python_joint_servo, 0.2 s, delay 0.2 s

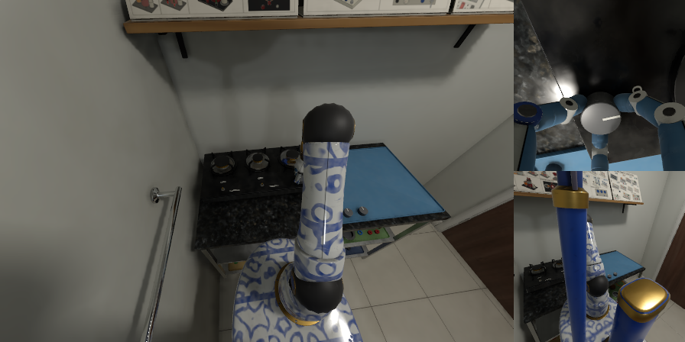R joints 6 34 -15 104 12 42 18, 499 -139 96, 1 -1 -100, 71 -71 1, 31, tips 0 -23 145, 21 13 145, -20 13 145. Torso joints 581. Base. Camera 15 141 761, 64 -9 -76, -13 -99 0
arm.servo_j([0.098, 0.596, -0.260, 1.823, 0.201, 0.740, 0.322])
arm.gripper.move(0.031)
arm.move_thumb(0.000, -0.023, 0.145)
arm.move_index(0.021, 0.013, 0.145)
arm.move_middle(-0.020, 0.013, 0.145)
torso.move(0.581)
base.move(0.000, 0.000, 0.000)

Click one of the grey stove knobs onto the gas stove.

arm.servo_j([0.093, 0.583, -0.263, 1.826, 0.196, 0.755, 0.326])
arm.gripper.move(0.017)
arm.move_thumb(0.000, 0.005, 0.129)
arm.move_index(-0.014, -0.008, 0.120)
arm.move_middle(0.015, -0.009, 0.119)
torso.move(0.580)
